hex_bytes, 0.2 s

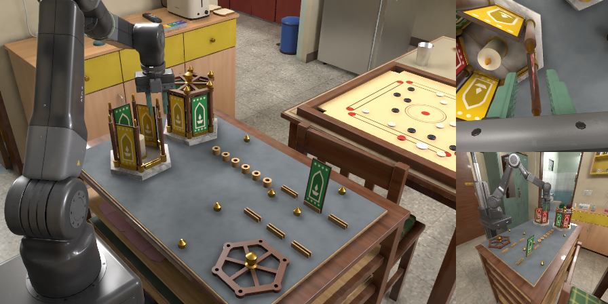R -208 641 1195, 1 100 0, 98 -1 21, 32. Base. Camera 830, 0 55 83, 100 0 0

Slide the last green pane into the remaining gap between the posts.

77B89C6788007FE7ABA08800800800
